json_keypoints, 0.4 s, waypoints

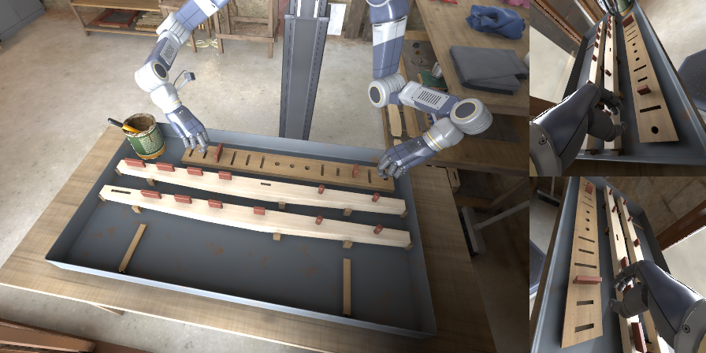R 416 -285 110, 2 0 -100, 50 87 1, 22, tips 15 28 124, 24 65 126, 6 65 125, -10 41 64, -22 40 58. L 424 312 111, 2 0 -100, -31 95 -1, 21, tips 15 -29 124, 24 -65 125, 6 -65 125, -10 -40 66, -22 -39 60. Base. Camera 966 37 744, -58 -11 -80, -18 98 -1
{"right": {"points": [414.1, -285.3, 229.5, 405.7, -303.1, 109.3, 426.8, -266.8, 109.8], "thumb": [14.7, 28.3, 124.1], "index": [23.9, 65.2, 125.5], "middle": [6.0, 65.4, 125.0], "ring": [-9.8, 41.1, 64.0], "little": [-21.6, 39.6, 58.5]}, "left": {"points": [422.1, 312.8, 230.6, 417.6, 331.7, 110.4, 430.3, 292.7, 110.8], "thumb": [15.2, -29.0, 124.0], "index": [23.6, -65.0, 125.4], "middle": [6.4, -65.0, 125.4], "ring": [-9.8, -40.1, 66.4], "little": [-21.6, -38.7, 60.0]}, "base": [0.0, 0.0, 0.000]}

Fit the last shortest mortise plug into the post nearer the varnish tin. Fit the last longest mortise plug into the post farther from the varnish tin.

{"right": {"points": [386.3, -246.5, 220.8, 384.4, -267.3, 100.8, 388.4, -225.6, 100.9], "thumb": [14.0, 28.8, 123.5], "index": [24.4, 65.2, 125.1], "middle": [5.9, 65.4, 125.0], "ring": [-9.8, 40.1, 65.5], "little": [-21.2, 38.6, 59.9]}, "left": {"points": [388.0, 242.8, 222.0, 386.9, 263.6, 102.1, 389.0, 222.4, 102.0], "thumb": [15.3, -28.7, 124.0], "index": [23.6, -64.5, 125.2], "middle": [5.7, -65.6, 125.0], "ring": [-10.6, -40.2, 65.9], "little": [-21.4, -38.7, 60.1]}}
